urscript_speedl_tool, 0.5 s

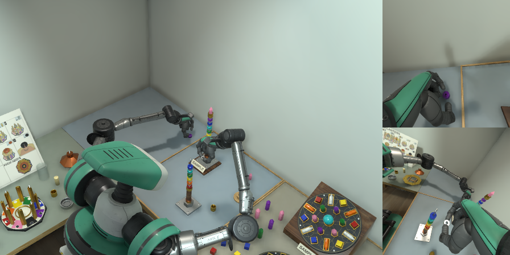R 89 1203 1239, -21 97 -11, -48 0 88, 3, tips 18 34 106, 19 60 107, 7 44 67, -10 41 60, -21 40 54. L 46 1455 1688, 28 95 -12, -35 -2 -93, 20, tips 16 -22 106, 17 -72 108, 6 -43 74, -10 -40 66, -22 -39 60. Base. Camera 2257, 2 64 77, 100 -4 0

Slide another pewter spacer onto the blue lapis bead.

speedl(in_tool([0.067, 0.049, 0.012, 0.07, 0.01, -0.25]), a=5) # right
rq_move(255) # right
set_thumb([0.000, 0.000, 0.000]) # right
set_index([0.000, 0.000, 0.000]) # right
set_middle([0.000, 0.000, 0.000]) # right
set_ring([0.000, 0.000, 0.000]) # right
set_little([0.000, 0.000, 0.000]) # right
speedl(in_tool([-0.013, -0.019, 0.034, 0.02, 0.00, -0.09]), a=5) # left
rq_move(201) # left
set_thumb([0.000, 0.000, 0.000]) # left
set_index([0.000, 0.000, 0.000]) # left
set_middle([0.000, 0.000, 0.000]) # left
set_ring([0.000, 0.000, 0.000]) # left
set_little([0.000, 0.000, 0.000]) # left
set_base([0.000, 0.000, 0.000])
